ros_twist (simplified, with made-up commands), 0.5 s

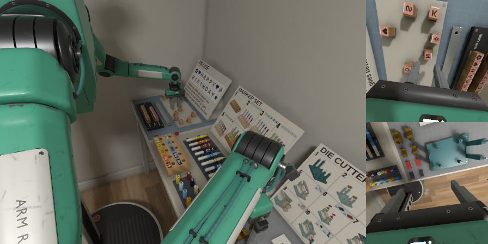R 405 -424 267, 0 0 -100, 0 -100 0, 110. L 517 417 64, -1 0 -100, -100 1 1, 32. Base. Camera 186 -626 740, 28 76 -59, 94 -34 1

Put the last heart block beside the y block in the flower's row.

right_twist: {linear: {x: 0.000, y: -0.001, z: -0.001}, angular: {x: 0.00, y: 0.00, z: 0.00}}
right_gripper: {position: 0.110}
left_twist: {linear: {x: 0.185, y: -0.116, z: -0.016}, angular: {x: 0.00, y: 0.00, z: -0.07}}
left_gripper: {position: 0.032}
cmd_vel: {linear: {x: 0.000, y: 0.000}, angular: {z: 0.000}}
